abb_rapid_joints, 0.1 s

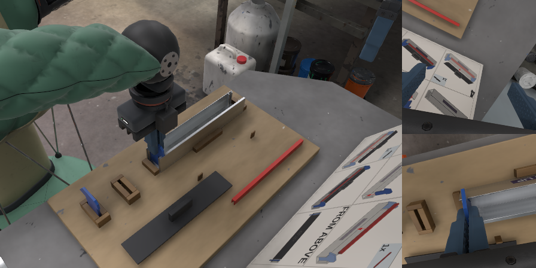R joints 127 27 -114 120 -64 70 -86, 593 10 77, 0 0 -100, 22 98 0, 3. L joints 127 38 -112 80 117 -97 38, 859 267 281, 0 0 -100, 0 100 0, 110. Torso joints 489. Camera 868 -311 581, -33 58 -75, 85 53 5
T_ROB_R: MoveAbsJ [126.8,26.8,-114.4,120.0,-63.7,70.0,-86.2], vmax, fine, tool0;
T_ROB_R: g_MoveTo 3.2;
T_ROB_L: MoveAbsJ [126.7,37.5,-111.7,79.5,117.3,-97.1,38.2], vmax, fine, tool0;
T_ROB_L: g_MoveTo 110.0;
Set_torso [489.3];

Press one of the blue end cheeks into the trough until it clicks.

T_ROB_R: MoveAbsJ [127.3,26.8,-114.4,120.0,-63.3,70.0,-86.2], vmax, fine, tool0;
T_ROB_R: g_MoveTo 0.0;
T_ROB_L: MoveAbsJ [126.9,37.6,-111.7,79.7,117.3,-97.1,38.3], vmax, fine, tool0;
